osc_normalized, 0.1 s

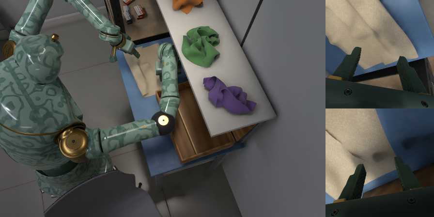R 629 -131 42, 1 2 -100, 84 -55 -1, 50. L 557 59 87, 36 -4 -93, -37 91 -18, 62. Base. Camera 237 -623 1144, 23 32 -92, 80 -59 0

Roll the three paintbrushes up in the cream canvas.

[-0.004, -0.007, -0.013, 0.000, 0.000, 0.000, 0.09, 0.063, -0.017, -0.017, -0.018, 0.025, 0.099, -0.09, 0.000, 0.000, 0.000]
